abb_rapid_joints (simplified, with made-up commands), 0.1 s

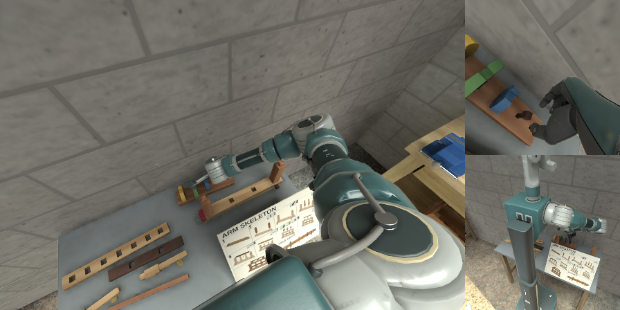R joints 56 38 -105 90 16 -58 83, 509 -155 111, -5 -21 -98, 100 3 -6, 19, tips 15 23 125, 15 70 126, 6 44 74, -10 41 66, -21 39 59. Torso joints 898. Base. Head -27 56. Camera 117 -36 867, 50 -25 -83, -45 -89 0
MoveAbsJ [56.0,38.1,-105.3,89.9,15.7,-58.0,83.3], v10, fine, tool0;
g_MoveTo 18.7;
Set_thumb [15.4,23.4,124.8];
Set_index [15.3,70.5,125.6];
Set_middle [6.5,43.8,73.8];
Set_ring [-10.2,40.7,66.0];
Set_little [-21.3,39.4,59.4];
Set_torso [897.7];
Set_base [0.0,0.0,0.0];
Set_head [-26.9,56.0];

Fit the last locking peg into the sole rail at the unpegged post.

MoveAbsJ [54.3,35.7,-106.6,85.3,13.7,-56.3,85.5], v200, fine, tool0;
Set_thumb [15.5,23.4,124.8];
Set_index [15.2,70.6,125.6];
Set_middle [6.4,43.8,73.9];
Set_little [-21.7,39.4,58.9];
Set_base [0.2,0.0,0.0];
